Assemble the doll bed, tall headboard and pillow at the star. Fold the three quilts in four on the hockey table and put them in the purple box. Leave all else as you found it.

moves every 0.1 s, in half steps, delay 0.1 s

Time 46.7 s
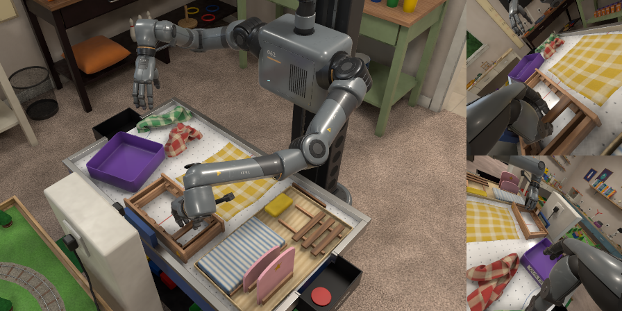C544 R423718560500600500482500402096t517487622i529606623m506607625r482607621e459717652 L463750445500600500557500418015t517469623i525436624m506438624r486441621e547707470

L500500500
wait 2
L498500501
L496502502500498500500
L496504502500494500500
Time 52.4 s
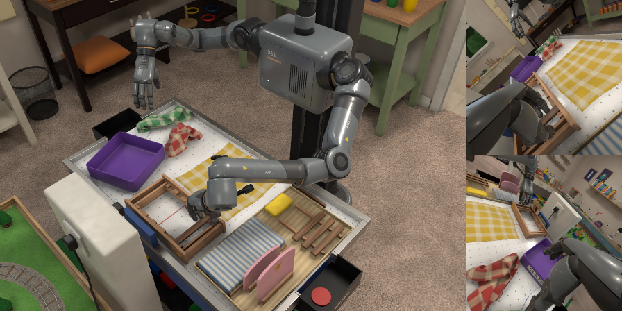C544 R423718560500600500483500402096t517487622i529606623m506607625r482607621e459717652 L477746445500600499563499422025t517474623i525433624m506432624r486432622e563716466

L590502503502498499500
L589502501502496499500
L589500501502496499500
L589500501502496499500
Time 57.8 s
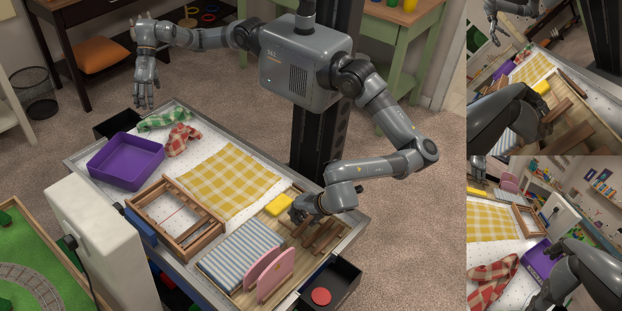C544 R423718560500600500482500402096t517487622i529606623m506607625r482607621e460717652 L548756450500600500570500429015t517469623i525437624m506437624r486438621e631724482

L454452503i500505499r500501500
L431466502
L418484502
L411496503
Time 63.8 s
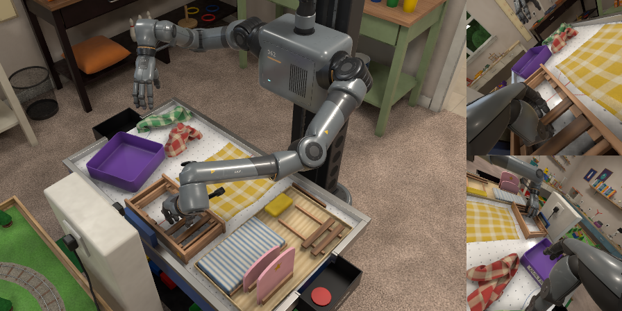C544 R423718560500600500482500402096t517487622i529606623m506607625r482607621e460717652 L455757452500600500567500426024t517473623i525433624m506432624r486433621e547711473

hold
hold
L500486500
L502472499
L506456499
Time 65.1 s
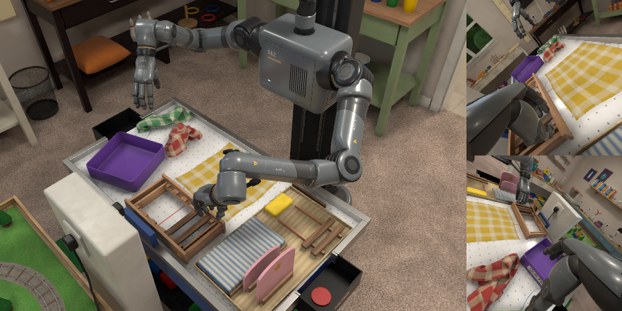C544 R423718560501600500483500402096t517487622i529606623m506607625r482607621e460717652 L481746450499600500568500427025t517474623i525433624m506432624r486432621e571719465

L591500489
L594500490
L592502490
L589502490
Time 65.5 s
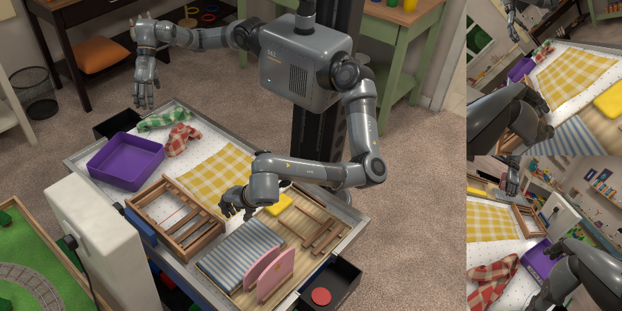C544 R423718560501600500483500402096t517487622i529606623m506607625r482607621e460717652 L501746448499600500569500427025t517474623i525433624m506432624r486432621e589723465

L591500489e579494509
L591500489501498497500
L591500489
L589502490
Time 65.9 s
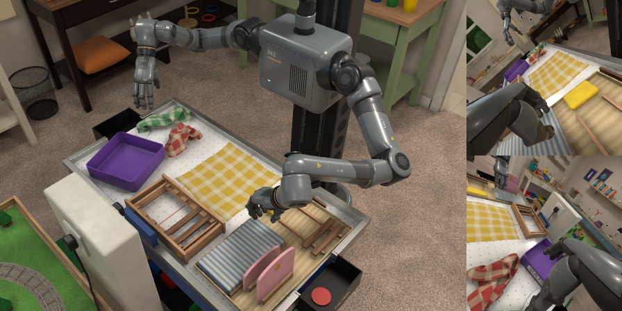C544 R423718560501600500483500402096t517487622i529606623m506607625r482607621e460717652 L520746446500600500569500428025t517474623i525433624m506432624r486432621e606722467

L589502490500500500500
L589500490
L591500489
L591504489
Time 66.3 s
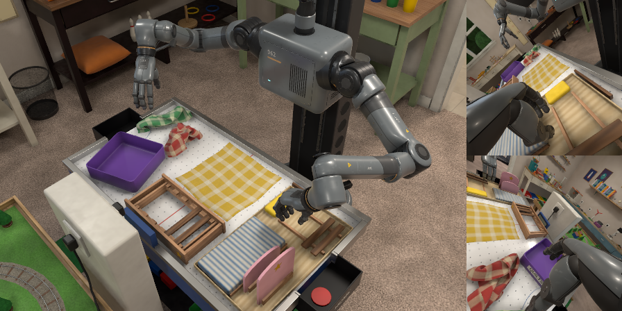C544 R423718560501600500483500402096t517487622i529606623m506607625r482607621e460717652 L540746444499600500570500428025t517474623i525433624m506432624r486432621e622721473

L585510490501498497500
L558526495
L530544498
L510544497
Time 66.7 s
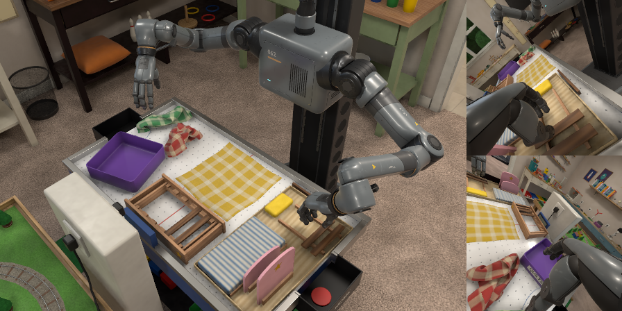C544 R423718560500600500483500402096t517487622i529606623m506607625r482607621e460717652 L555750442500600500570500429025t517474623i525433624m506432624r486432621e632720480

L502534499
L500518500
L500506500
hold
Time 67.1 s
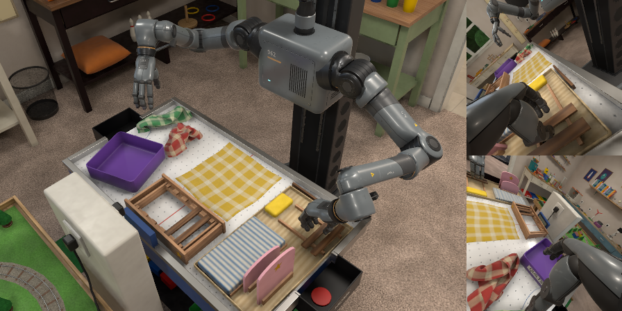C544 R423718560500600500482500402096t517487622i529606623m506607625r482607621e460717652 L556756442500600500570500429025t517474623i525433624m506432624r486432621e633722482

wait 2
L500502500
L499506498
L499508498
L497508499
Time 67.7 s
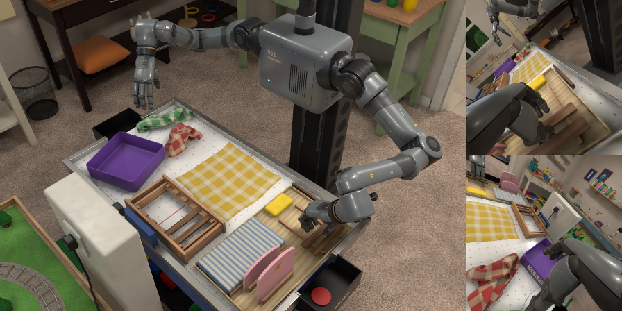C544 R423718560500600500482500402096t517487622i529606623m506607625r482607621e460717652 L556757442500600500570500429025t517474623i525433624m506432624r486432621e633722482

L496506502500502500500
L494506505
L495506507
L495506507
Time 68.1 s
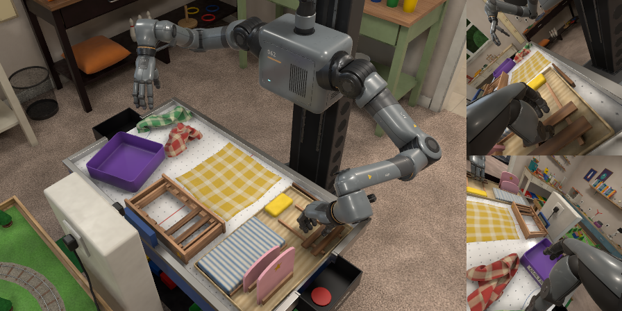C544 R423718560500600500482500402096t517487622i529606623m506607625r482607621e460717652 L555758442500600500570500428025t517474623i525433624m506432624r486432621e632722482

L496506505
L496506505
L496504502
L498504501
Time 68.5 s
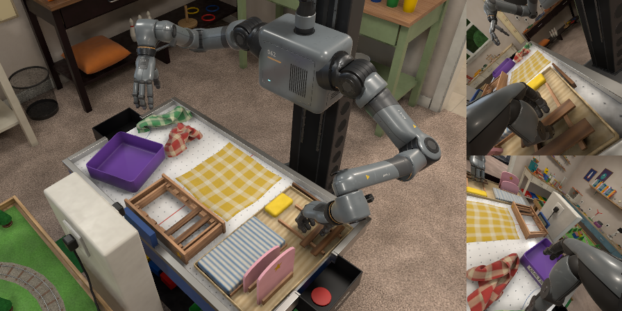C544 R423718560500600500483500402096t517487622i529606623m506607625r482607621e460717652 L554760443500600500570500428025t517474623i525433624m506432624r486432621e632723482

hold
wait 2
Lt500495500i500504500m500505500r500505500
hold
Lt500498500i500502500m500502500
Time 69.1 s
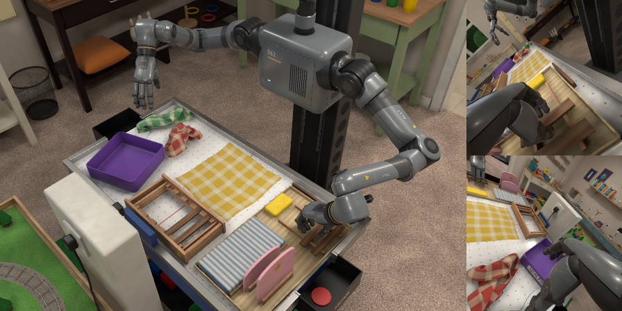C544 R423718560500600500482500402096t517487622i529606623m506607625r482607621e460717652 L554760443500600500570500428024t517473623i525433625m506433625r486433621e632723482

Lt501493498i500504499m500501499r500505500
Lt502484495i499508497m500503498
Lt502479493i499512496m500505498
Lr500504499
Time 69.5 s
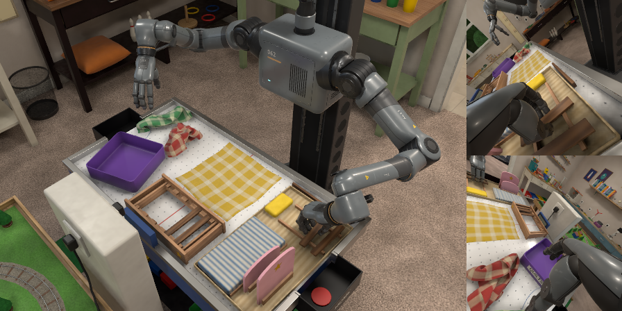C544 R423718560500600500482500402096t517487622i529606623m506607625r482607621e460717652 L554760443500600500570500428016t517469623i525436624m506436624r486438621e632723482

Lm500505499r500505498
Lt502482494
Lt502483495i499511497
Lt501484495i499510497m500503499r500503499
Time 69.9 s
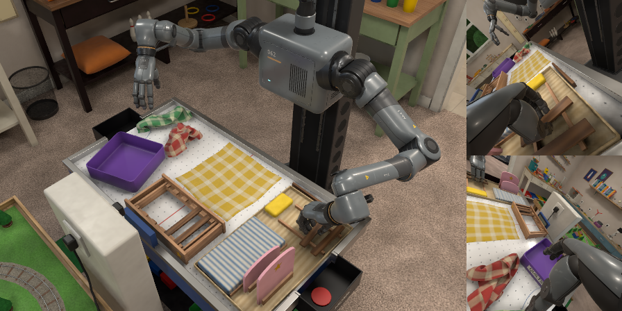C544 R423718560500600500482500402096t517487622i529606623m506607625r482607621e460717652 L554760443500600500570500428015t517468623i525436624m506437624r486439621e632723482

L501492502t501486496i499509498
L501480502t501488496i499507498m500502499r500502499
L500464500t501489497
L497448499t500491497i500506498m500502499
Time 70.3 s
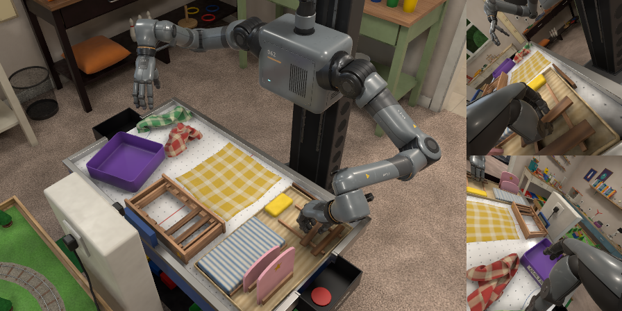C544 R423718560500600500482500402096t517487622i529606623m506607625r482607621e460717652 L554757444500600500570500428015t517468623i525436625m506437624r486439621e632722482

L479446504t500491498r500501500
L451454510
L426470514t501490497
L413486516
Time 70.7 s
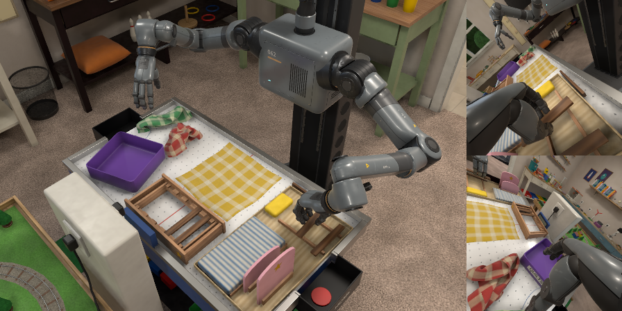C544 R423718560500600500483500402096t517487622i529606623m506607625r482607621e460717652 L547747445500600500570500428016t517469623i525437624m506437624r486439621e627720476

L409496516501500502500
L408498519
L408498519t501489497r500502499
L408498519i499507498
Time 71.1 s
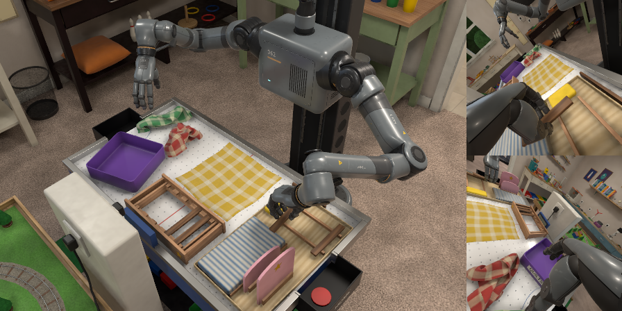C544 R423718560500600500482500402096t517487622i529606623m506607625r482607621e460717652 L530746448500600500569500428016t517469623i525436624m506437624r486439621e617721471

L409498516499502503500t501488497i499508498m500504499
L409498516
L410498518
L410498518
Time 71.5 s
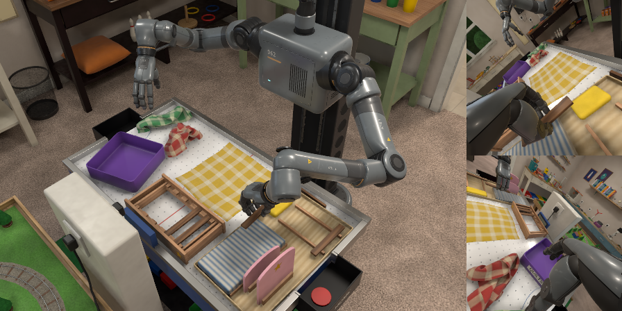C544 R423718560500600500482500402096t517487622i529606623m506607625r482607621e460717652 L510745451500600500569500427015t517469623i525437624m506437624r486439621e601722466

L409496516t501490497i500506498m500503498r500501500
L409498516t501491498i500505499m500502499
L410498518t501492498
L408498519500502500500
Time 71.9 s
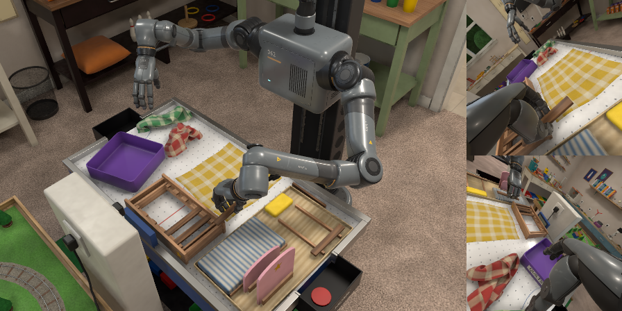C544 R423718560500600500482500402096t517487622i529606623m506607625r482607621e460717652 L490745454500600500569500427015t517469623i525437624m506437624r486439621e583722464

L410496518
L409498516t501493498
L409500516499500503500t501494498i500504498
L408506514i500504499
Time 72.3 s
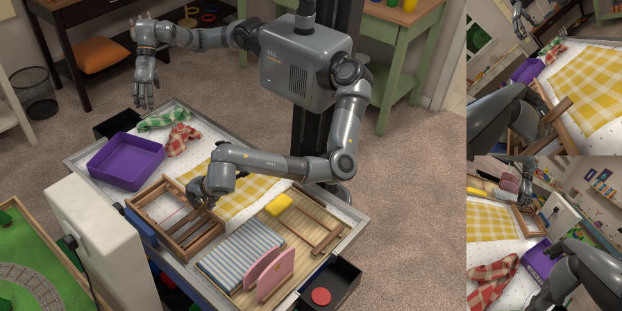C544 R423718560500600500482500402096t517487622i529606623m506607625r482607621e460717652 L468745458501600501568500426016t517469623i525436625m506437624r486440621e560716467

L417514509m500502499
L433522506t501490498i500506499m500503499
L449524502t501488497i499508498
L463518499m500504499
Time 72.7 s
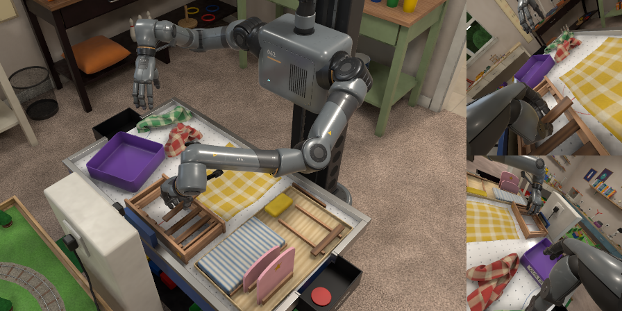C544 R423718560500600500482500402096t517487622i529606623m506607625r482607621e460717652 L451748460500600500568500426016t517469623i525436625m506437624r486440621e545710473

L478512498
Lt501490497i500506498
Lt501492498i500505498m500503498
L502500499t501493499i500504499m500503499
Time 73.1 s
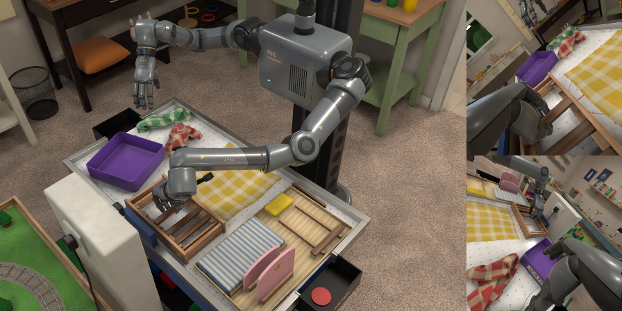C544 R423718560500600500482500402096t517487622i529606623m506607625r482607621e460717652 L447750460500600500568500426015t517469623i525437625m506437625r486440621e542708475

Lm500502499
Lt501492498i500505499
hold
L500500500500502500500t501495499i500503499r500499500
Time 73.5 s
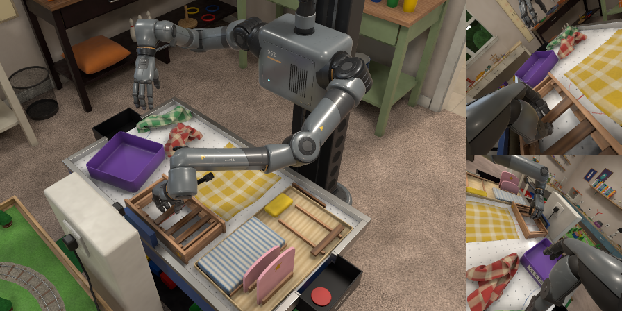C544 R423718560500600500483500402096t517487622i529606623m506607625r482607621e460717652 L447750460500600500568500426016t517469624i525436625m506437624r486440621e542709475

L497502499500504500500t501496499
Lm500502499
Lt500496499
Lt500495499
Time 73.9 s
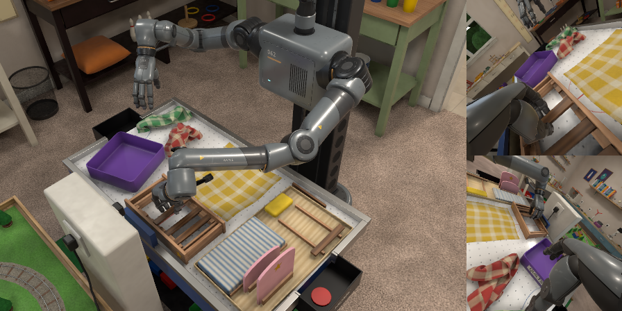C544 R423718560500600500483500402096t517487622i529606623m506607625r482607621e460717652 L447751460500600500566500425016t517470624i525436625m506437624r486439621e541708475

Lt500494498
Lt501493498i500504499
L500502500
L500504500t501492498i500505499m500503499r500501500
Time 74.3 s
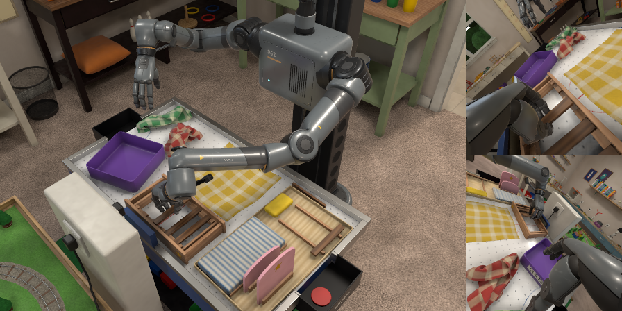C544 R423718560500600500483500402096t517487622i529606623m506607625r482607621e460717652 L447751460500600500566500425016t517470623i525437624m506437624r486439621e541708475

L501506502t501491498
L501508502
L500510500
L500512500t501492498
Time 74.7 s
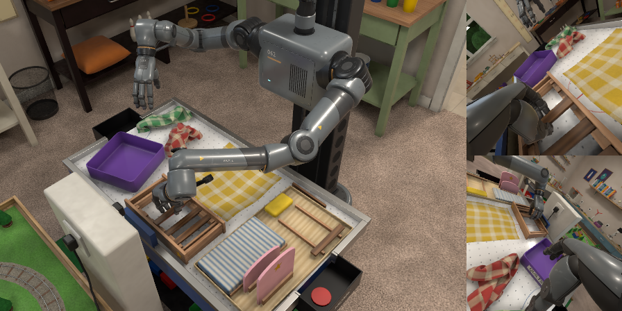C544 R423718560500600500482500402096t517487622i529606623m506607625r482607621e460717652 L447752460500600500566500425016t517469623i525436625m506437624r486439621e541708476

L500512500t501493498
L502510499
L502510499t501494499i500504499m500502499
L500510500
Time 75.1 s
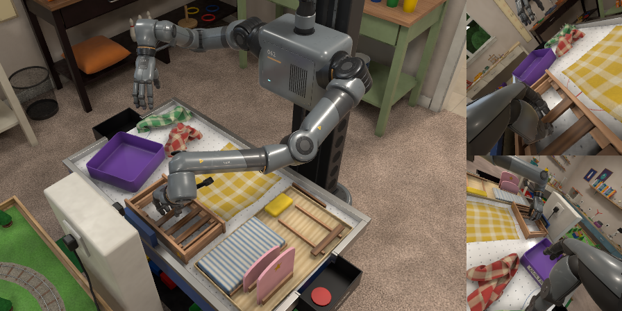C544 R423718560500600500482500402096t517487622i529606623m506607625r482607621e460717652 L447755460500600500566500425016t517469623i525437625m506437624r486439621e541709476

L500510500500502500500
L500508500
L500508500t500495499i500503499
L500508500m500501500
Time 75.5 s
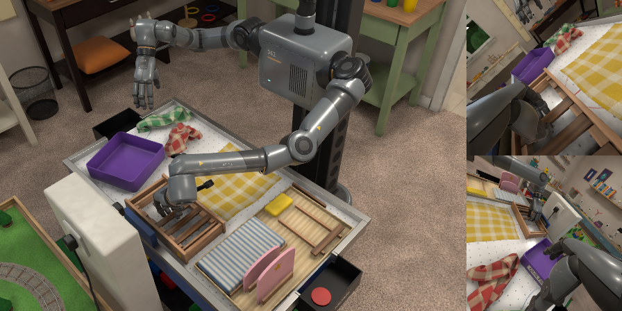C544 R423718560500600500482500402096t517487622i529606623m506607625r482607621e460717652 L447757460500600500566500425016t517470624i525437625m506437624r486439621e540709477

L500500500
Lt500495499
hold
hold
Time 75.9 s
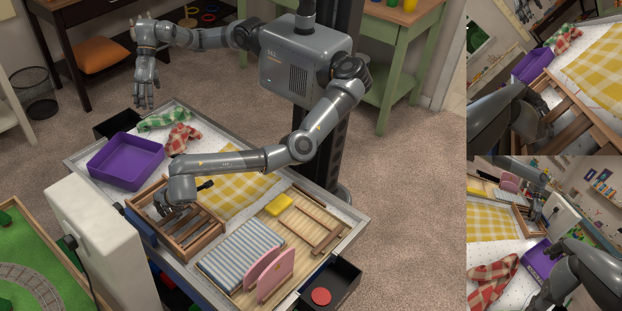C544 R423718560500600500482500402096t517487622i529606623m506607625r482607621e460717652 L447757460500600500566500425017t517470624i525437624m506437624r486439621e540709477

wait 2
Lt500497499i500502500
Lt500499500i500501500m500501500
Lt500501500i500499500m500499500r500499500
Lt500501500i500498500m500498500r500498500
Lt500502500i500498500m500497500r500497500
Lt500503500i500497500m500497500r500497500
Lt500504500m500497500r500495500
Lt500502500
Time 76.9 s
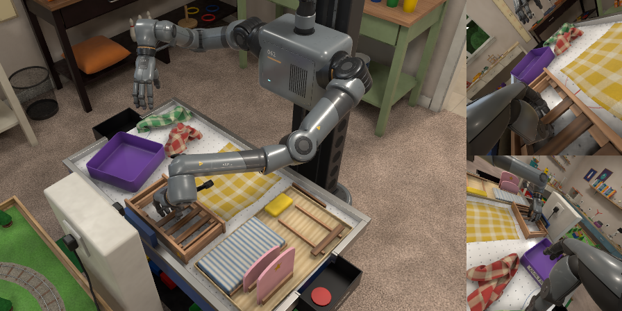C544 R423718560500600500482500402096t517487622i529606623m506607625r482607621e460717652 L447757460500600500566500425022t517473624i525434625m506434624r486436621e540709477

Lr500497500
hold
hold
hold
L500486500
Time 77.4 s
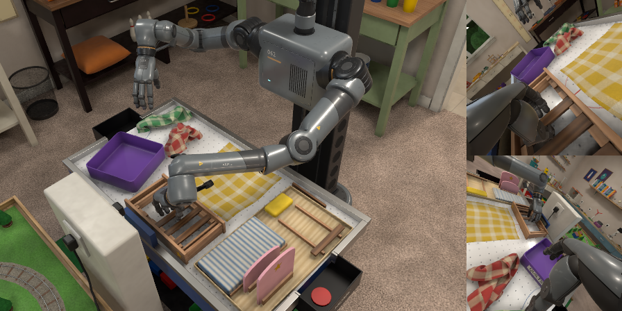C544 R423718560500600500483500402096t517487622i529606623m506607625r482607621e460717652 L447757460500600500566500425026t517475624i525433625m506433624r486432621e540709477

L502470499
L508454498
L519450497
L549464490
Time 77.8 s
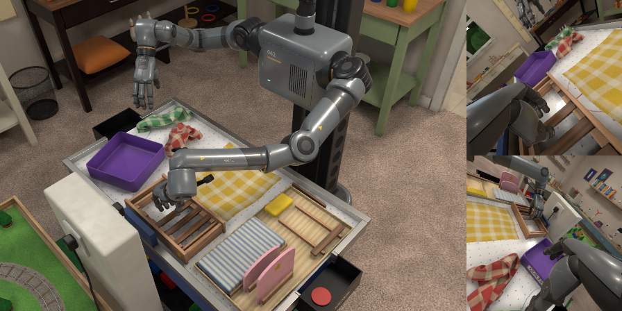C544 R423718560500600500482500402096t517487622i529606623m506607625r482607621e460717652 L449748460500600500566500425026t517475624i525433625m506433624r486432621e543708474

L578480482500498500500
L593494479
L595500480
L594502481502498499500
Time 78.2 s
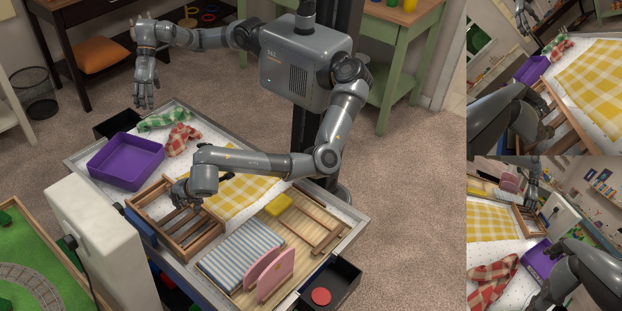C544 R423718560500600500483500402096t517487622i529606623m506607625r482607621e460717652 L464746456499600499567500425026t517475624i525433625m506433624r486432621e556715468

L595502480
L597500479
L594500478
L594502478e584506492
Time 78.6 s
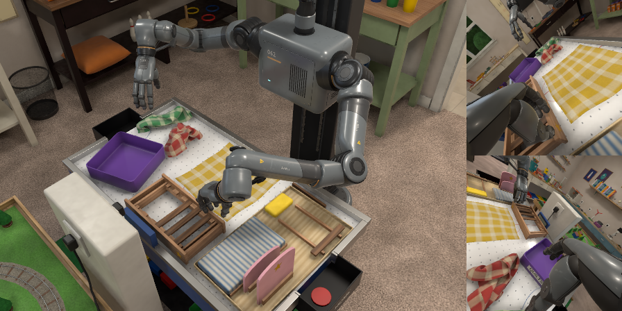C544 R423718560500600500483500402096t517487622i529606623m506607625r482607621e460717652 L487746451499600500567500426026t517475624i525433625m506433624r486432621e579722465

L594502478501498497500
L594500481
L594500481
L594502478
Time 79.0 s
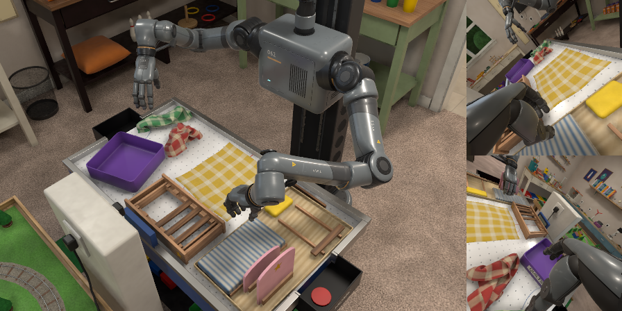C544 R423718560501600500483500402096t517487622i529606623m506607625r482607621e459717652 L505746448500600500568500427026t517475624i525433625m506433624r486432621e593722465

L594502478
L593500479502498499500
L593500479
L593500479
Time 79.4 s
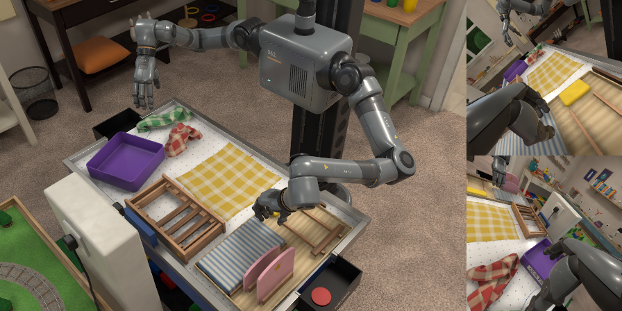C544 R423718560501600500483500402096t517487622i529606623m506607625r482607621e459717652 L525746443499600500569501427026t517475624i525433625m506433624r486432621e609721468

L593500479
L593500479499498498500
L593500479
L593502479
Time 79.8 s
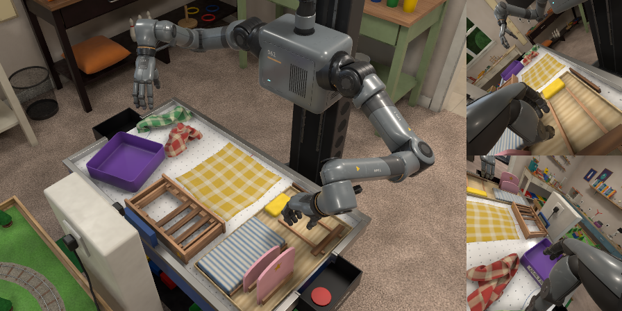C544 R423718560501600500483500402096t517487622i529606623m506607625r482607621e459717652 L548746439499600499570500428026t517475624i525433625m506433624r486432621e627718475

L587508482e550478526
L562528486e541474519
L534544491e523488513
L512546496
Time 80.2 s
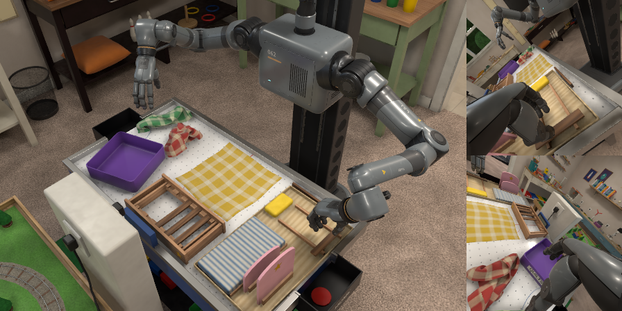C544 R423718560500600500483500402096t517487622i529606623m506607625r482607621e460717652 L562750436499600500570500428026t517475624i525433625m506433624r486432621e634715479

L502534499
L500520500
L500506500500498500500
hold
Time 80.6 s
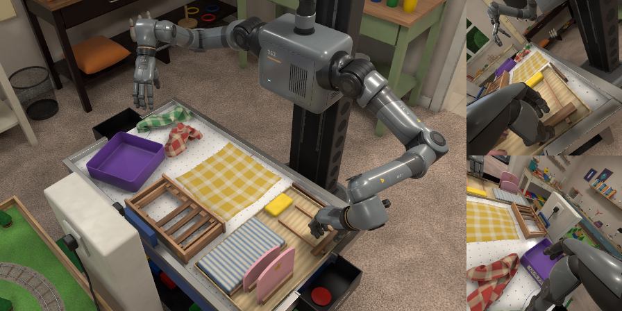C544 R423718560500600500483500402096t517487622i529606623m506607625r482607621e460717652 L562756436500600500570500428026t517475624i525433625m506433624r486432621e635716480

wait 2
L500502500
L500504500
L498506501
L498508501
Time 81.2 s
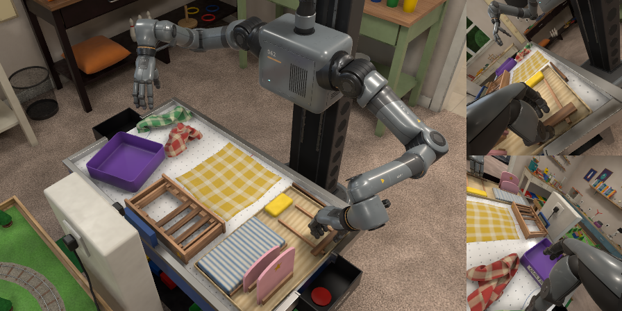C544 R423718560500600500482500402096t517487622i529606623m506607625r482607621e460717652 L562757436500600500570500429026t517475624i525433625m506433624r486432621e635717480

L496508502
L496508505
L494506505
L494504505
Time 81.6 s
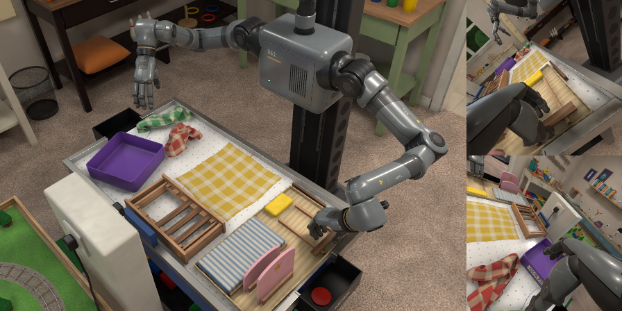C544 R423718560500600500482500402096t517487622i529606623m506607625r482607621e460717652 L561758436500600500570500429026t517475624i525433625m506433624r486432621e635717481

L496504505500502500500
L496506505
L497506504
L497504504
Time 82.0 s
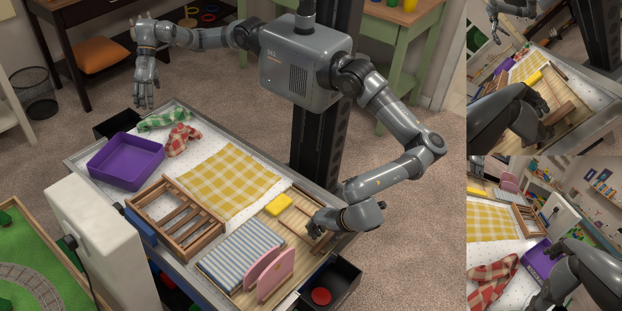C544 R423718560500600500482500402096t517487622i529606623m506607625r482607621e460717652 L560759437500600500570500428026t517475624i525433625m506433624r486432621e634718481

hold
L500502500
hold
hold
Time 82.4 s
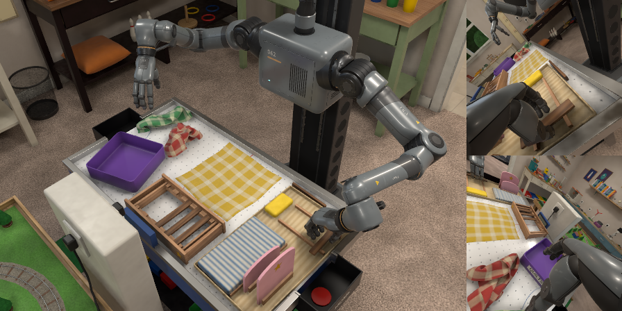C544 R423718560500600500483500402096t517487622i529606623m506607625r482607621e460717652 L560760437500600500570500428026t517475624i525433625m506433624r486432621e634718481

Lt500495499i500503500m500502500r500503500
Lt500494499i500505500m500504500r500505500
Lt500495500m500504500
Lt500497499i500502499m500501500
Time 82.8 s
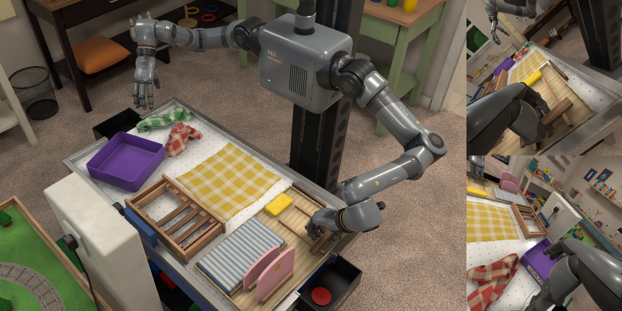C544 R423718560500600500482500402096t517487622i529606623m506607625r482607621e460717652 L560760437500600500570500428018t517471623i525436625m506436624r486436621e634718481

Lt501488497i500506498m500501499r500504500
Lt502479493i499511496m500504498
Lr500503499
Li499512496m500505498r500505498
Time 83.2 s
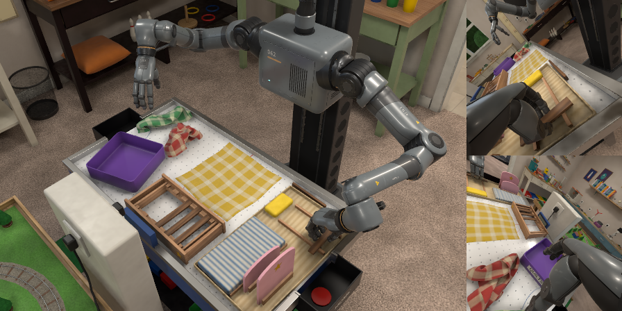C544 R423718560500600500482500402096t517487622i529606623m506607625r482607621e460717652 L560760437500600500570500428015t516468623i525436624m506436624r486438622e634718481

Lt502483494
Lt502484495i499511497m500504499r500503499
hold
L500498500t502485495i499510497m500503499
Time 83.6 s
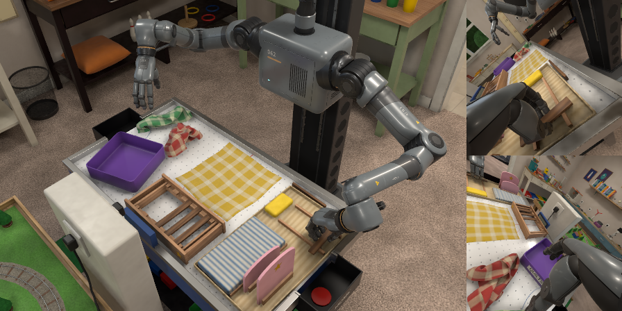C544 R423718560500600500482500402096t517487622i529606623m506607625r482607621e460717652 L560760437500600500570500428015t517468623i525436624m506437624r486438621e634718481

L500486500t502486496
L500472500t502487496i499509497
L498456501t501488496i499508497m500502499
L493448504t501489497i499508498r500502499
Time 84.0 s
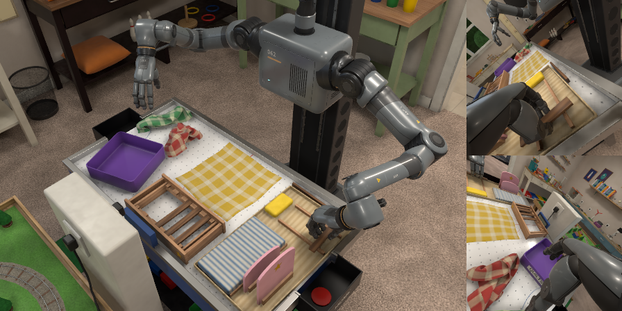C544 R423718560500600500483500402096t517487622i529606623m506607625r482607621e460717652 L560756437500600500570500428015t517468623i525437624m506437624r486439621e634717481

L469450509
L441460517t501487497
L422478523
L415492524
